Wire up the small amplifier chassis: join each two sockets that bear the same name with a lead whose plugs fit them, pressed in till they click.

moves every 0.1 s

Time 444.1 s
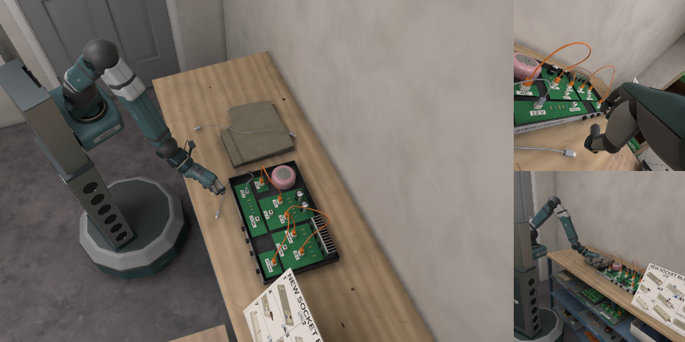C556 R460818439530593479578463449017t517524606i517570608m507543574e384702485

R501503496482486513500
R501503496482486513500
R501503496482485513500
R501503496483485513500
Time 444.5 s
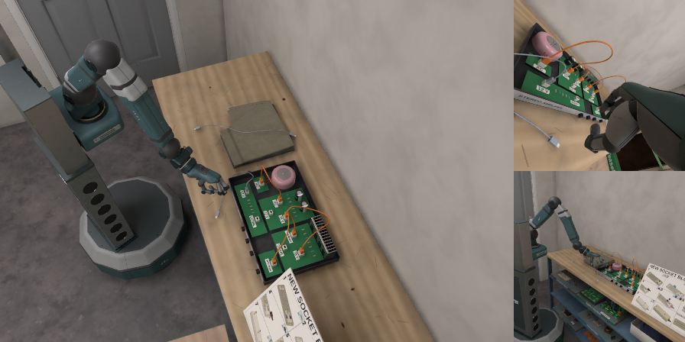C556 R460819436519590460593470477017t517525606i517569608m507543574e385703485

R501503496483485513500
R500504496483485513500
R500505495483486512500
R500507495484487511500
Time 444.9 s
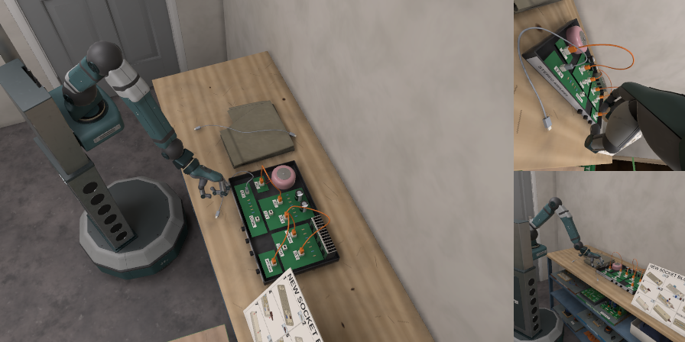C556 R460820433513580441599486504017t517525606i517569608m507543574e387704484

R500512496487489510500
R500522498490492507500
R500532499493494504500
R500538499497497502500
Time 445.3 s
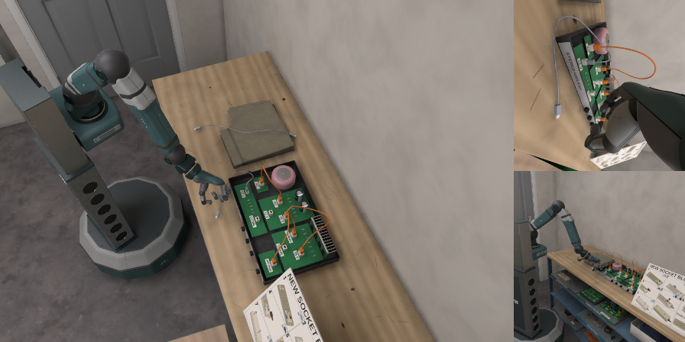C556 R460829432513571431598499518017t517525606i517569608m507543574e392710481

R500535500
R499525501
R500514501500500500500
R500506501
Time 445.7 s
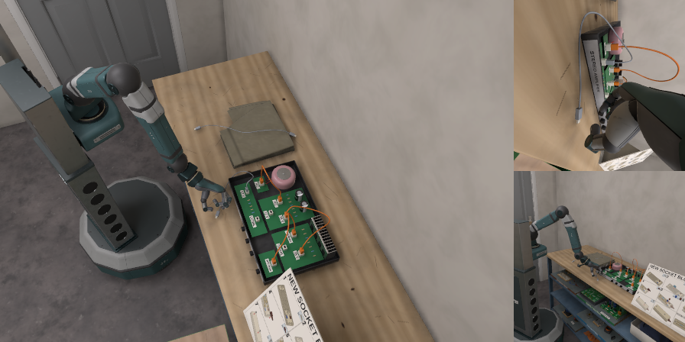C556 R460840432513571430598500519017t517525606i517569608m507543574e397718478

R500502500
hold
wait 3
R500499501
hold
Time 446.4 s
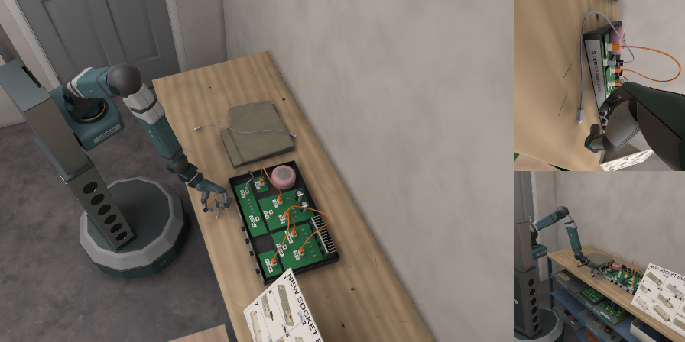C556 R460841432513571430598500519017t517525606i517569608m507543574e398719477

hold
hold
R500505500501500500500
R500510500502501500500
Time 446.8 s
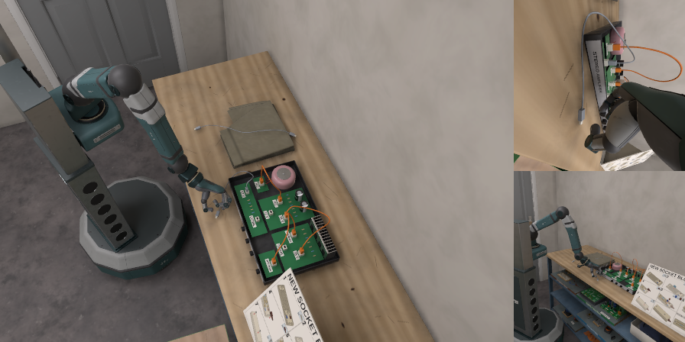C556 R460842432513571431598500518017t517525606i517569608m507543574e398719477

R499516501502501501500
R499520501503501501500
R500518501
R500511500501501500500
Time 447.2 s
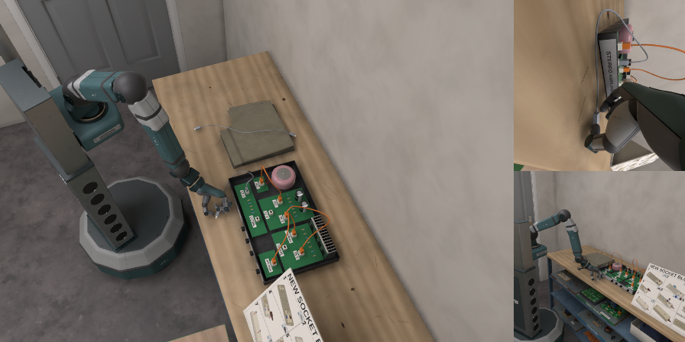C556 R459850432511573433599500517017t517525606i517569608m507543574e401724475

R500505500
hold
hold
R501502499498499500500t501504500i501495500
R501502499496498499500
